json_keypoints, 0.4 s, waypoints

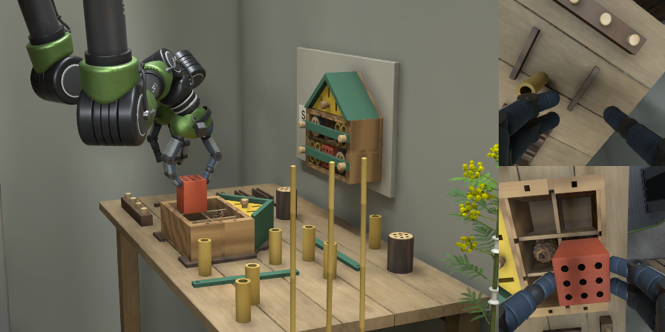R 391 66 155, -3 0 -100, -98 17 3, 46, tips 0 -31 145, 12 32 147, -12 32 146. L 502 391 126, 0 0 -100, -29 96 0, 42, tips 0 30 145, 12 -30 146, -12 -29 146. Base. Camera -424 -1413 555, 53 82 -22, 84 -55 -1
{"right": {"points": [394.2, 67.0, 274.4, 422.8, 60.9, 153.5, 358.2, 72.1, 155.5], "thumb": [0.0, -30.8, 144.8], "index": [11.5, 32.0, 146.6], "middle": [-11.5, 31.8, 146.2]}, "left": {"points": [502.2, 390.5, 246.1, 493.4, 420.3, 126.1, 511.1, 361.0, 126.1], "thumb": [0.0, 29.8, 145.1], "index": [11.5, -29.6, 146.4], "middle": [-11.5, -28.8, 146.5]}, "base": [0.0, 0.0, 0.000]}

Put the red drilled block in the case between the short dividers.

{"right": {"points": [394.1, 66.8, 248.3, 415.5, 62.1, 127.6, 365.5, 70.7, 129.0], "thumb": [0.0, -16.7, 141.0], "index": [11.5, 19.5, 144.0], "middle": [-11.5, 19.0, 143.5]}, "left": {"points": [502.1, 390.4, 246.1, 493.2, 420.6, 126.2, 511.0, 360.7, 126.1], "thumb": [0.0, 30.0, 144.9], "index": [11.5, -30.1, 146.3], "middle": [-11.5, -29.0, 146.4]}, "base": [0.0, -0.2, 0.000]}
